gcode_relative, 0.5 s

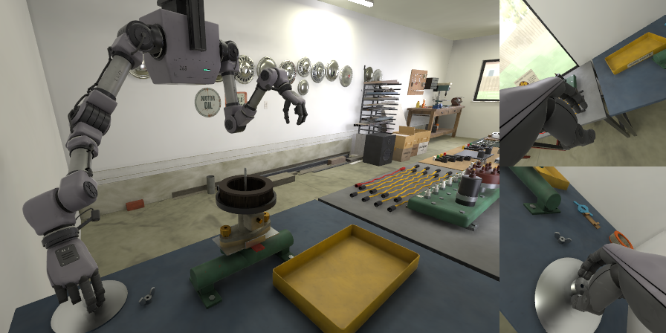R 413 -590 26, 0 0 -100, 100 1 0, 38, tips 15 20 124, 23 73 125, 5 74 125, -11 40 65, -27 38 59. L 410 270 342, 0 0 -100, -100 0 0, 41, tips 15 -19 124, 23 -75 126, 5 -75 125, -11 -40 66, -27 -38 59. Base. Camera 970 -671 466, -63 72 -30, 75 66 -1

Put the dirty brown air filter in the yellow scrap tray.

T1 G91 G1 X0.7 Y0.4 Z27.6 A0.0 B-0.3 C0.0 S38.1
T2 G91 G1 X0.0 Y0.0 Z0.0 A0.0 B0.0 C0.0 S41.7
